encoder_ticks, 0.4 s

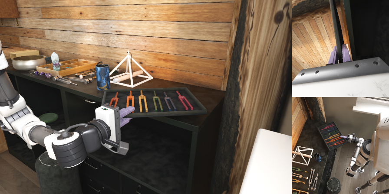R joints 125 -26 -32 126 -101 98 14, 508 -260 837, 100 -1 2, 2 1 -100, 13. Torso joints 643. Camera 59 -617 1118, 77 51 -37, 56 -83 1
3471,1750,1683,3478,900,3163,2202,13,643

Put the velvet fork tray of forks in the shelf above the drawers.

3501,1539,1857,3600,928,3156,2090,0,643
